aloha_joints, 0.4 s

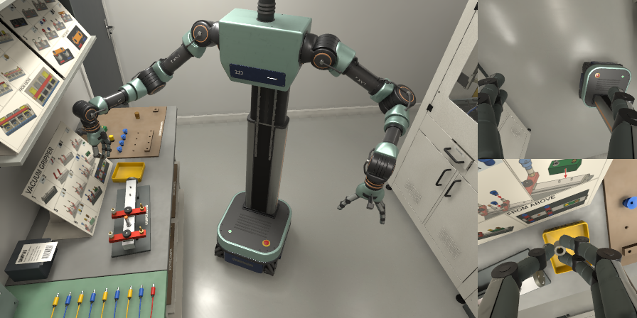R joints 20 45 69 -139 97 -26, 462 -571 143, -7 -1 -100, -98 -19 7, 3, tips 0 -11 145, 12 10 147, -12 8 146. L joints -14 64 100 -118 81 -81, 379 502 138, 0 0 -100, 0 -100 0, 126, tips 0 75 145, 12 -74 147, -12 -74 147. Torso joints 880. Base. Camera 1225 337 1046, -70 -26 -66, -36 93 1
[-0.238, 1.119, 1.748, -2.053, 1.413, -1.410, 1.00, 0.000, 0.075, 0.145, 0.012, -0.074, 0.147, -0.012, -0.074, 0.147, 0.343, 0.792, 1.197, -2.434, 1.700, -0.460, 0.02, 0.000, -0.011, 0.145, 0.012, 0.010, 0.147, -0.012, 0.008, 0.146, 0.880, 0.000, 0.000, 0.000]

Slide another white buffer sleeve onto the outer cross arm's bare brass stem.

[-0.241, 1.122, 1.752, -2.052, 1.411, -1.405, 1.00, 0.000, 0.075, 0.145, 0.012, -0.074, 0.147, -0.012, -0.074, 0.147, 0.340, 0.794, 1.199, -2.430, 1.698, -0.460, 0.00, 0.000, -0.003, 0.141, 0.012, 0.004, 0.144, -0.012, 0.003, 0.144, 0.880, 0.004, 0.035, 0.237]
